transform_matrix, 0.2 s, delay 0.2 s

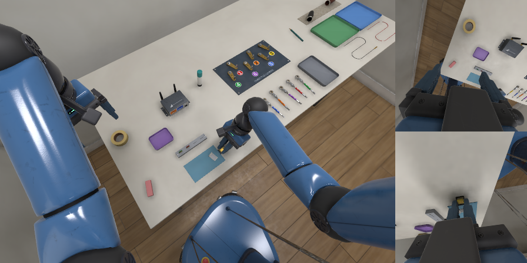R 351 -275 820, 10 42 -90, -97 23 0, 15. L 594 -18 1100, 0 0 -100, 0 -100 0, 94. Base. Camera 274 -39 1491, 28 -31 -91, -77 -64 -1
right matrix: -0.205 -0.973 0.102 0.351 -0.878 0.229 0.420 -0.275 -0.432 -0.003 -0.902 0.820; gripper: 0.015
left matrix: 1.000 0.000 0.000 0.594 0.000 -1.000 0.000 -0.018 0.000 0.000 -1.000 1.100; gripper: 0.094
base: 0.000 0.000 0.000

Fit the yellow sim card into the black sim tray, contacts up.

right matrix: -0.205 -0.973 0.102 0.351 -0.878 0.229 0.420 -0.274 -0.432 -0.003 -0.902 0.820; gripper: 0.030
